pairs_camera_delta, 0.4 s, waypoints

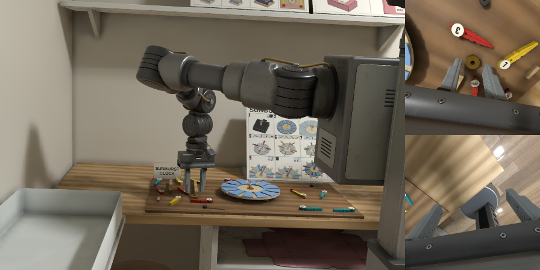R 719 -3 1434, -5 98 18, 89 13 -43, 110. L -25 172 1486, -5 98 18, -95 1 -30, 37. Camera 488, 5 -98 -19

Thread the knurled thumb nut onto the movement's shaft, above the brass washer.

R: position x=+0 y=+0 z=+0 | L: position x=+0 y=+17 z=+2
